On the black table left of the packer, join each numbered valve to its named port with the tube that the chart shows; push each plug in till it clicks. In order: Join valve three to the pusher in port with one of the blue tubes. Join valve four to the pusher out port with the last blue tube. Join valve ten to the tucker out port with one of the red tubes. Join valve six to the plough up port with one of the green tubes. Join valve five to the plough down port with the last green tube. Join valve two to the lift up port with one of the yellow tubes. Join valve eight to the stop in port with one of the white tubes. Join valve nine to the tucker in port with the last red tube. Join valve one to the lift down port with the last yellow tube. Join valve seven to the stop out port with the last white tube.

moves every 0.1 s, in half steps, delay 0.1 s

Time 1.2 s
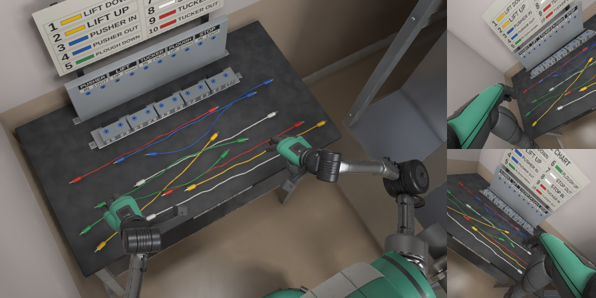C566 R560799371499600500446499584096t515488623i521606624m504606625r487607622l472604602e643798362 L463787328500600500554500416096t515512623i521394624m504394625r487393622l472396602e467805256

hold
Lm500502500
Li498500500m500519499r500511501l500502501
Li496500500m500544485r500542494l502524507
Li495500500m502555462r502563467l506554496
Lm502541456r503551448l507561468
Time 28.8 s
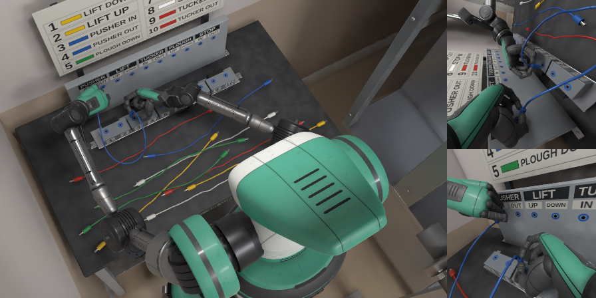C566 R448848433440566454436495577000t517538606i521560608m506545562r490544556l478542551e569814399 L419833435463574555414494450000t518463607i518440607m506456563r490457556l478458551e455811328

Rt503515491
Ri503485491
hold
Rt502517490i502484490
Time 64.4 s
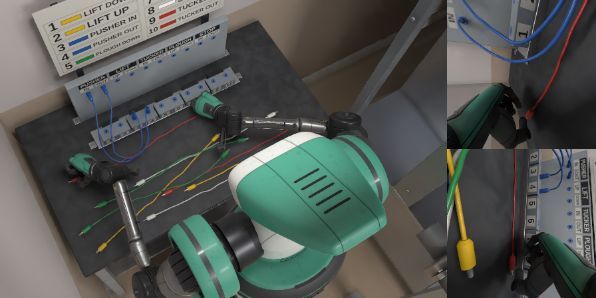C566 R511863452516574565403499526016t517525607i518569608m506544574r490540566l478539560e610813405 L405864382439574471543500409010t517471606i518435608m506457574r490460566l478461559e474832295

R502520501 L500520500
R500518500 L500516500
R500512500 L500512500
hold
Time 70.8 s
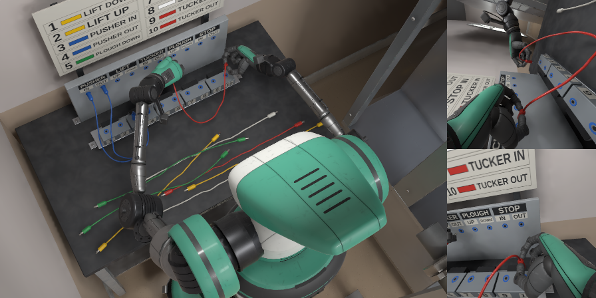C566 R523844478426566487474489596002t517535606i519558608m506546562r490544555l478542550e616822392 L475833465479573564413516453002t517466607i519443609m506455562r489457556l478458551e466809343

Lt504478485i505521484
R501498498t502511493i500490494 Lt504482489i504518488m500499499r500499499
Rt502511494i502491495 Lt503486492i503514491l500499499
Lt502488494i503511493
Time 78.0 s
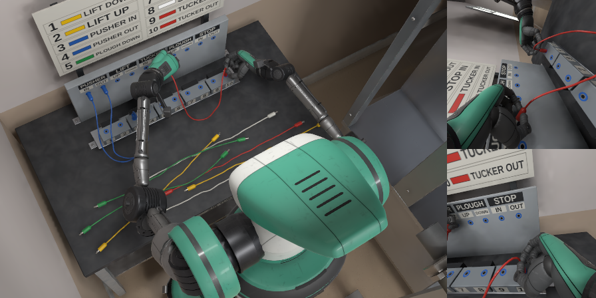C566 R524848478426565487475490596000t519538605i519551607m506543573r490540565l479539558e615823392 L472832469472575560421517441001t522465606i519444607m506454562r490457556l478458551e467808345

Rm500500497r500500497
Rm500500497r500500497l501500498 Lt499481488i504518488
Rm500500497r500500497l500500498 Lt498485491i503514491m500500499r500499499l500499499
Rm500500497r500500497l500500498 Lt497490494i502510494
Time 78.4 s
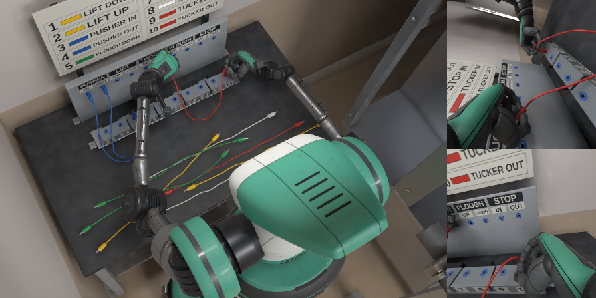C566 R524849478425565487475490596000t520538605i520551607m506543569r490540561l479539555e615823392 L472832468472574560421517441001t522465606i519444608m506454562r490457556l478458551e467808345

Rm500500497l500500498
Rm500500497r500501498l500501498 Lt498487493i503513493l500501501
Rr500501498 Lt498484491i503514491m500500501
R498528499m500501498 Lt499481488i504517488r500501501l501501501
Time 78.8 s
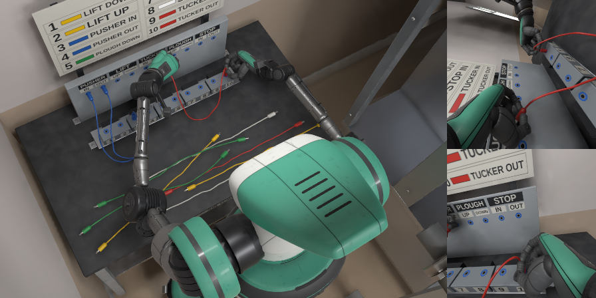C566 R524849478425565487475490596000t520538605i520551606m506543565r490540558l479539553e615823392 L472832468472574560421517441001t521465606i519444608m506454562r490456555l478457550e467808345

R499518502r499501499l500501499 L502504501t499479486i504519487
R499508502 L506506494t500477484i505521485
R499506502m500501499r500501499l500501499 L507506492t500478485i505520485
Rr500501499 L506504494t499482489i504517489m500500499r499499499l500499499
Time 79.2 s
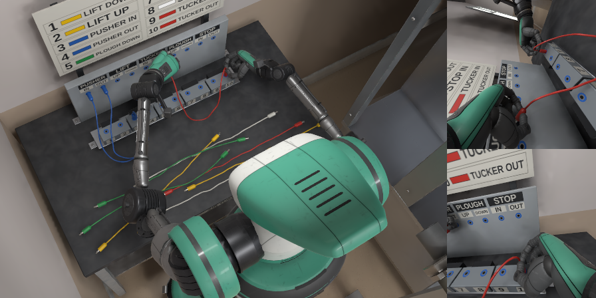C566 R524848478426566487474491596000t519538605i520551607m506544563r490541557l478541551e616823393 L472833468472574560421517441001t521465606i519443608m506454562r490457556l478458551e467809344

Rt502523484r500502499 L505500496t498487492i503513492m500500498r499499498
Lt497490494i502511494m500500499r500499499
Ri505479483
Lm500500501
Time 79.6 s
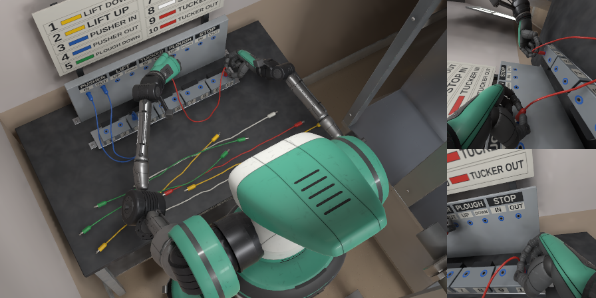C566 R524848478426566486474491596000t519538606i519551607m506545563r490543556l478541551e616823393 L473833467471575560421517441001t519465606i518443608m506454561r490456555l478458550e467810343

hold
Rt502524483
hold
L499508502
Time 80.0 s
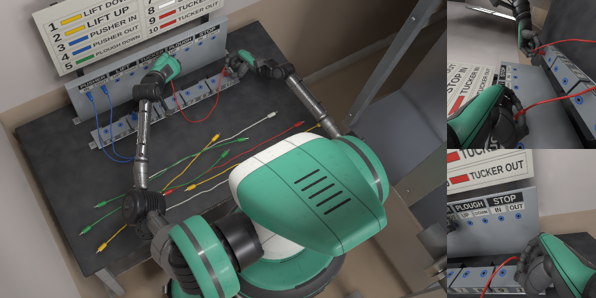C566 R524848479426566486474491596000t519538606i519550607m506545563r490543556l478541551e616823393 L473833467472575560421517441002t517465606i518443608m506454562r490456555l478457550e467810343

Ri505479482 L500522504502506501500
L500526507502508501500
L500514504
hold
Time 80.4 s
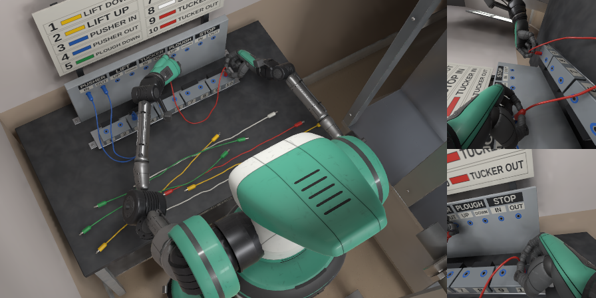C566 R524848479426566486474491596000t519538606i519550608m506545563r490543556l478541551e616823393 L473837467473574562419517444002t517465606i518443609m506454562r490456555l478457550e467810343

hold
L499502502
hold
L500500504
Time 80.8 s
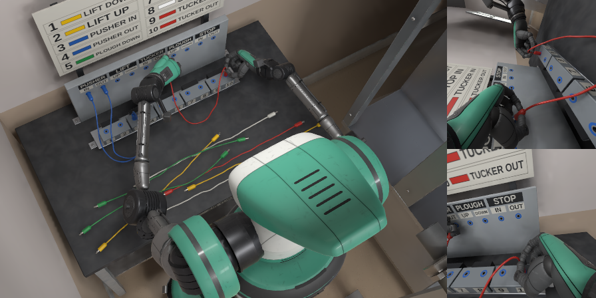C566 R524848479426566486474491596000t519538606i519550608m506545563r490543556l478541551e616823393 L473837467473574562419517444002t517465606i518443609m506454562r490456555l478457550e467810343

L498500508499500502500
L497502510
L496500507
L497496505
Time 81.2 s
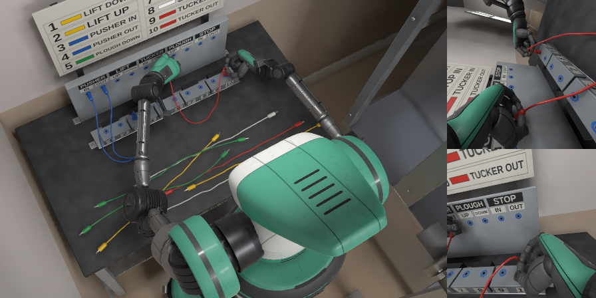C566 R524848479426566486474491596000t519538606i519550608m506545563r490543556l478541551e616823393 L473837469473574561418516444002t517465606i518443609m506454562r490456555l478457550e468809344

L496492502
L496488502
L496486502t502490495i502512492r500501501l500501501
Lt502487494i503514491
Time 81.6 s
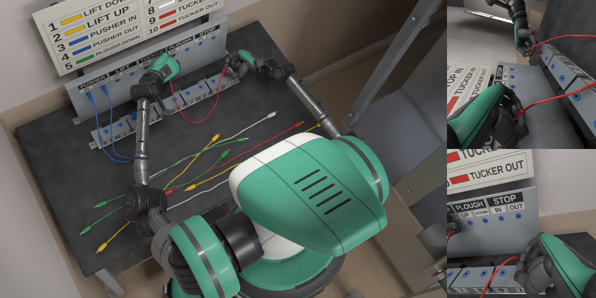C566 R524848478426566486474491596000t519538606i519551608m506545563r490543556l478541551e616823393 L472835469473574561418516445002t517465606i519443609m506454562r490456555l478458550e468809345

L498494503t502485492i501515489m500501501
Lt502482490i499516489l501500500
Lt503480488i503519485
Lt504478486i505521483
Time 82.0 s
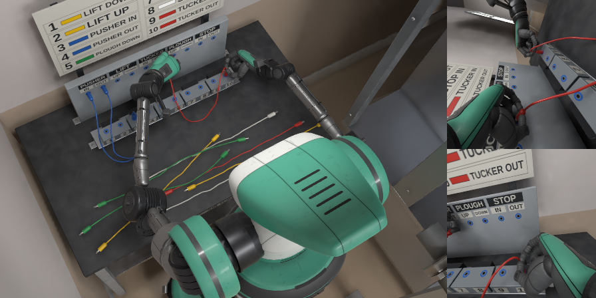C566 R524848479426566486474491596000t519538606i519551608m506545563r490543556l478541551e616823393 L473835469473574561418516445002t518466606i518443609m506455563r490457556l478458551e467808345

Lt503477484i505522482
Lt503477485
hold
L495492501507498504500
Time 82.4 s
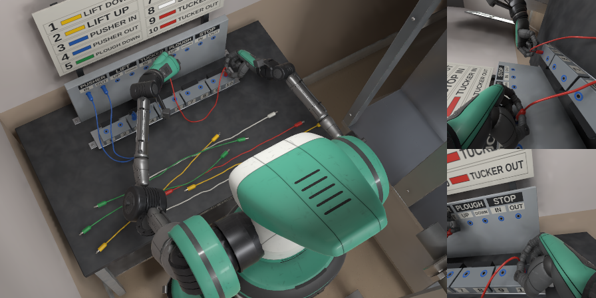C566 R524848478426566486474491596000t519538606i519551608m506545563r490543556l478541551e616823393 L473835469473574561418516445001t518466606i519443609m506455563r490457556l478458551e467808345

L495490501512496507500
L493488505517496507500
L492488507515498506500
L490490506509498505500
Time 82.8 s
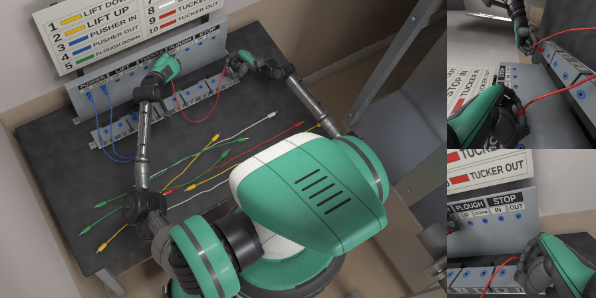C566 R524848479426566486474491596000t519538606i519551608m506545563r490543556l478541551e616823393 L472833469469567567418517445002t519466607i519443609m506455563r490457556l478458551e467811342

L491492504505498503500
hold
hold
hold
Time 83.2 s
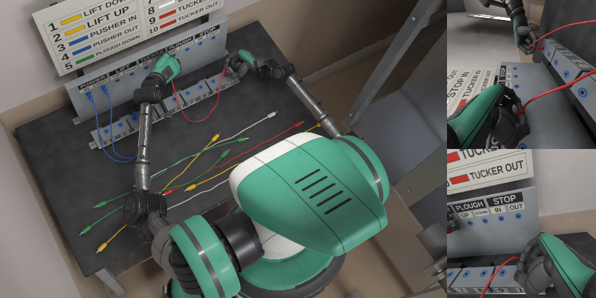C566 R524848479426566486474491596000t519538606i519550608m506545563r490543556l478541551e616823393 L472833469468566568418517445002t519466607i519443609m506455563r490457556l478458551e467811342

hold
L490494506
L491494508t501482489i503518487
Lt500493497i501507497
L490494506500500500500t500501500i500499500
